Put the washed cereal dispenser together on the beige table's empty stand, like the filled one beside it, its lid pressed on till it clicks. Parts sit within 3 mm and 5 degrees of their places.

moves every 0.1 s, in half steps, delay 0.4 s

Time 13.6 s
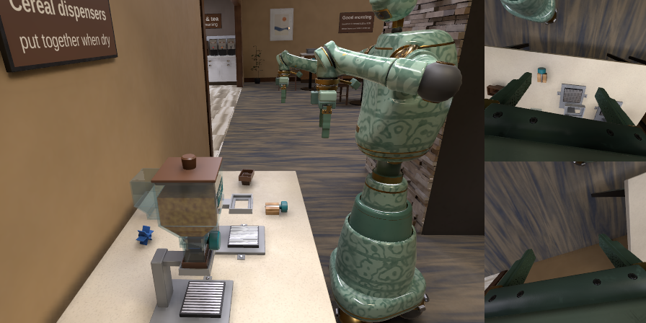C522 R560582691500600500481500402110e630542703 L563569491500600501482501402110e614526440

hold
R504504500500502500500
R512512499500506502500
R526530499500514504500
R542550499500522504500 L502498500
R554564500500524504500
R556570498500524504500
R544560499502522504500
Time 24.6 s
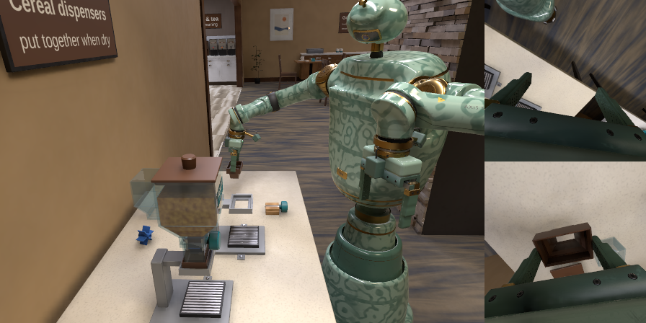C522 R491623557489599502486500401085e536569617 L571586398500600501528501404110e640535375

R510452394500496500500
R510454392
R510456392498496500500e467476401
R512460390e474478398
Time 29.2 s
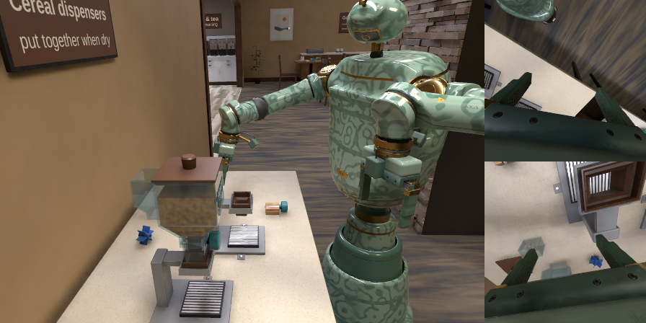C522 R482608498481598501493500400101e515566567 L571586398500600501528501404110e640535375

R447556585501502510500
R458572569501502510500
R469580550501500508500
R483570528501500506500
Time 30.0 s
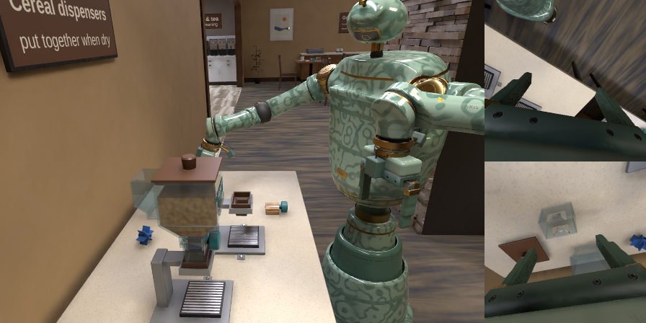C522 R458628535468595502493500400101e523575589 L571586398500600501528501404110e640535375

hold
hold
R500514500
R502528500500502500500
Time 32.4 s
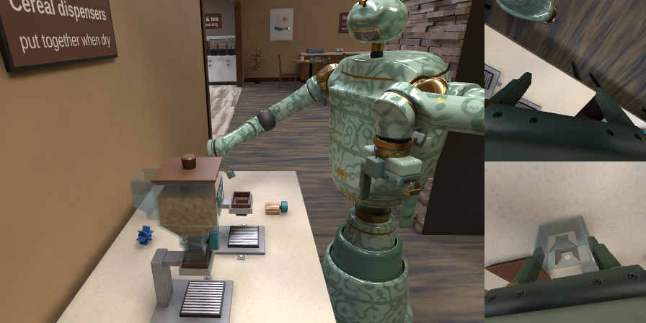C522 R457647537466594503492500400076e526583586 L571586398500600501528501404110e640535375

R541418435
R544422431
R544424429500498500500e476472463
R546426426
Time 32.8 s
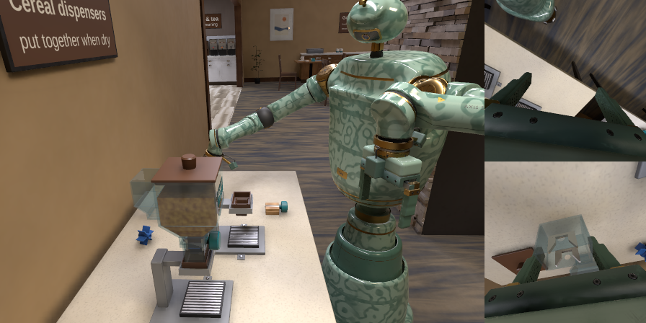C522 R461634531466594503492500400075e525580587 L571586398500600501528501404110e640535375

R548426424
R549428422
R549432420
R549436420
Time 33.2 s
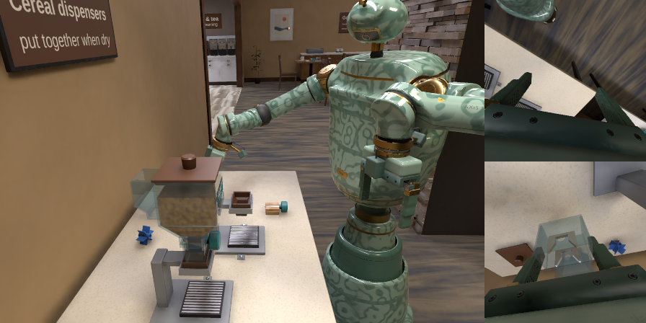C522 R468620519466594502492500400075e521576581 L571586398500600501528501404110e640535375

R551438418
R553446415
R553458415500498500500
R551490420
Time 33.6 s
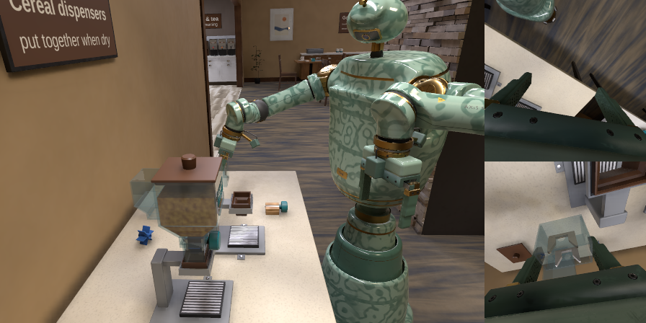C522 R480604501466594502493500400075e516569570 L571586398500600501528501404110e640535375

R544520431e517512436
R527538459
R512536483
R504522498
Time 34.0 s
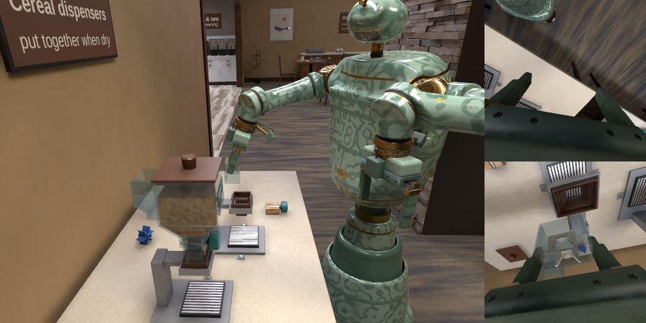C522 R489594486465594503493500400075e514559554 L571586398500600501528501404110e640535375

hold
hold
hold
hold
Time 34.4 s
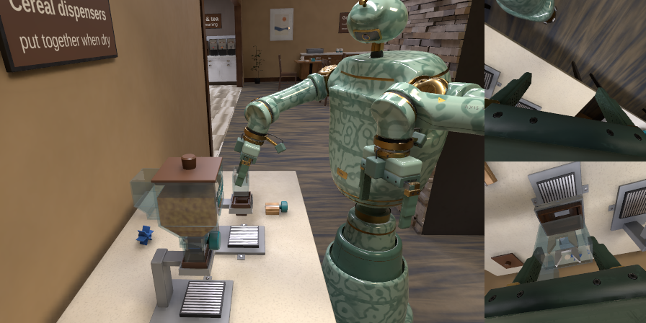C522 R495600476465594502493500400075e517562545 L571586398500600501528501404110e640535375

hold
R500498502
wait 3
R500502500500500498500
R498506500500502496500
R498514500
R500522500
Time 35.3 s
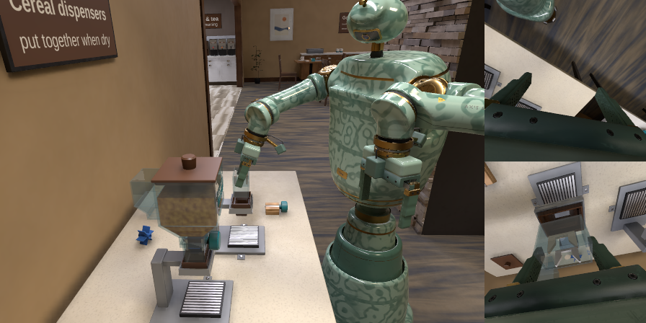C522 R495601476466594502493500400075e517563546 L571586398500600501528501404110e640535375

R502526500
R502524500
R500522500
R500522500
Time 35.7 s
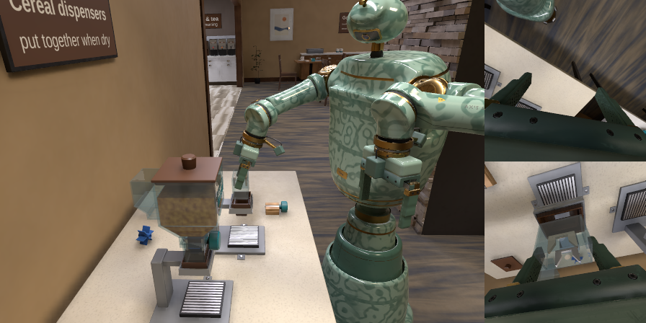C522 R495603476467594502493500400075e518564546 L571586398500600501528501404110e640535375

R500518502
R500512502
hold
R502502500
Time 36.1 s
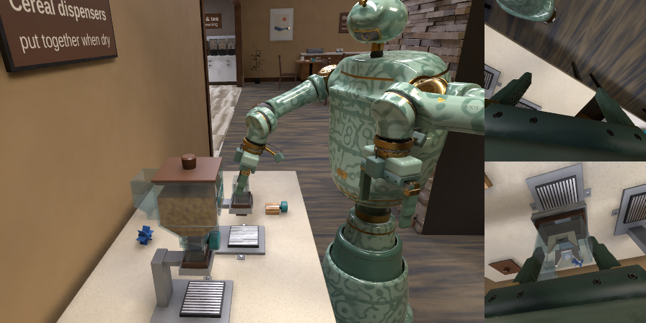C522 R495609476467594502493500400075e519567546 L571586398500600501528501404110e640535375

hold
hold
R500502500500500498516
hold
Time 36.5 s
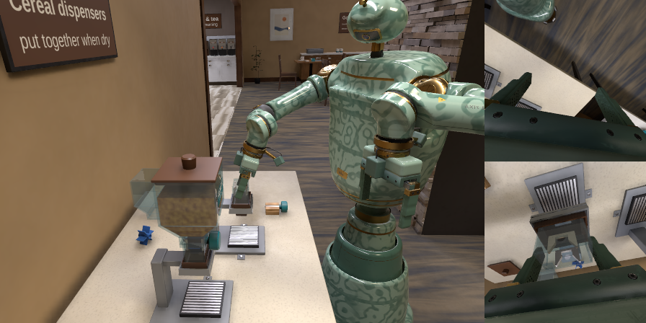C522 R495611476467594502493500400075e519569546 L571586398500600501528501404110e640535375

hold
hold
hold
hold
R502482502
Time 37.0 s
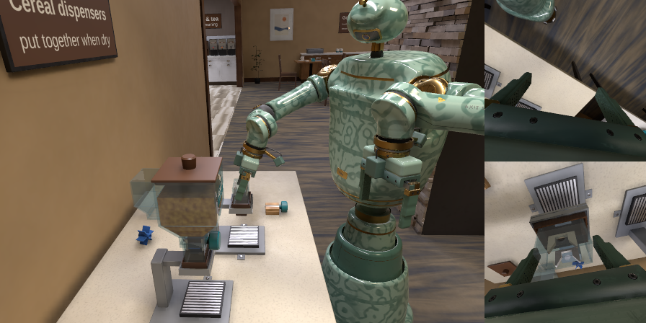C522 R495611476467594502493500400091e520569546 L571586398500600501528501404110e640535375

R500464502
R489438511500502504500
R475428525501506506500
R449444548501510510500e482470532
R428470571503512512467e487492548
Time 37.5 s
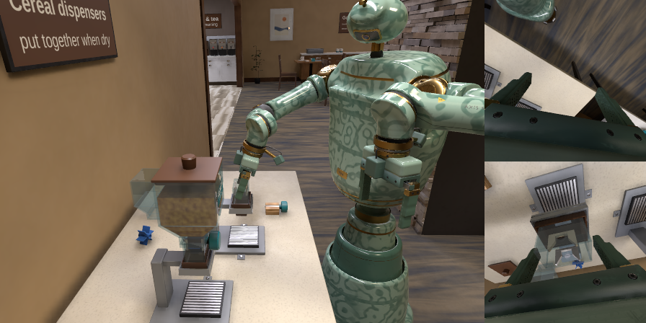C522 R495609476468595502493500400091e519568546 L571586398500600501528501404110e640535375

R417492582503514512500
R415500582501514512500
R417506582502512514500
R417510582504512514500
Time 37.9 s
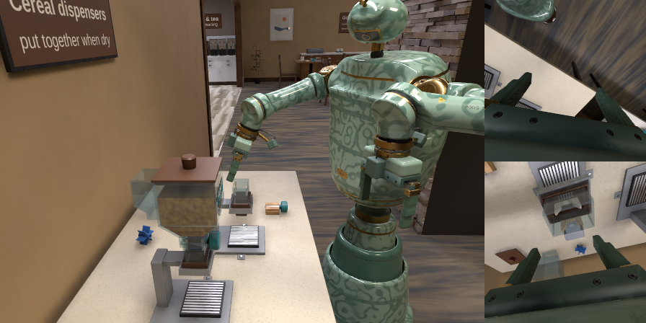C522 R488597483463593505488500401091e516561549 L571586398500600501528501404110e640535375

R417512582503512512500
R419516582503512512500
R422522579504512514500
R428526573504512514500
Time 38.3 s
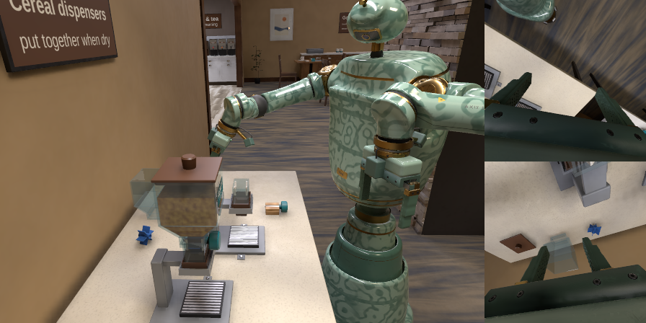C522 R470597500455589510479500402058e514562561 L571586398500600501528501404110e640535375

R448526552503510510500
R469524530503508508500
R487516512
hold
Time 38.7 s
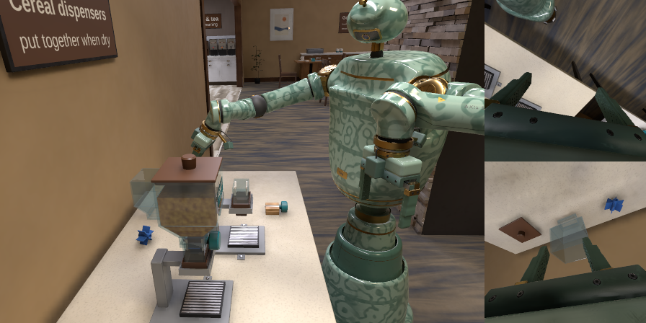C522 R453601516449585516470500405058e515564570 L571586398500600501528501404110e640535375

hold
hold
hold
hold
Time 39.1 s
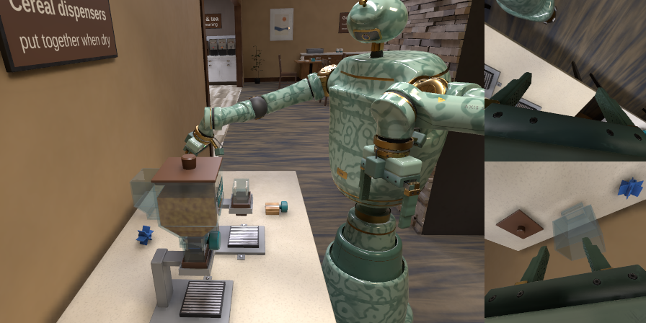C522 R446606522447582520465500406058e515565572 L571586398500600501528501404110e640535375

R502500498
hold
hold
R502498500
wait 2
B502501500
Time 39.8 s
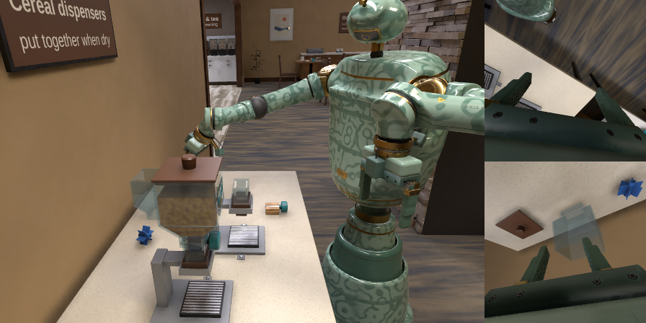C522 R447606522446582520465500406058e515566571 L571586398500600501528501404110e640535375

B505504500
B509507500
B513510500
B516512500
B519514499
B522516499
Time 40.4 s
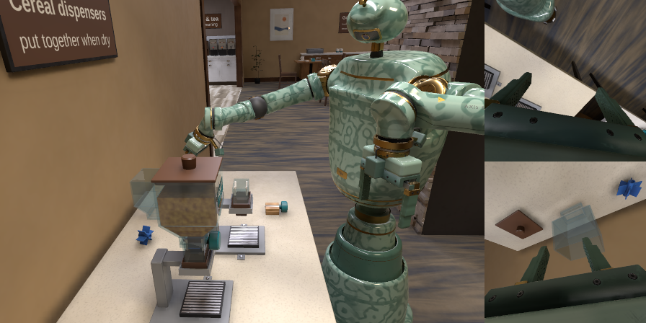C522 R446605521446582520465500406058e515566571 L571586397500600501528501404110e639535374

B524519499
B526520500
B527521500
B528521500
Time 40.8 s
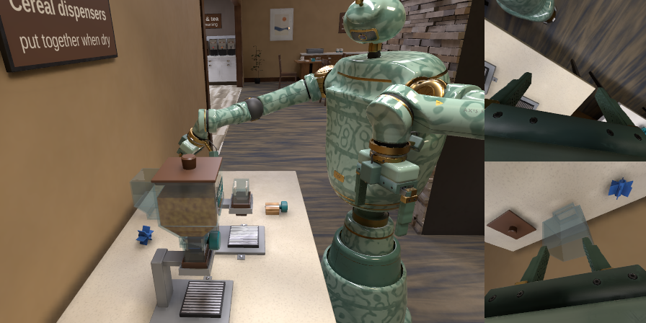C522 R441606515446582520465500406058e510566564 L566586391500600501528501404110e634535368

B529522499
B529522499
B528521499
B526520500
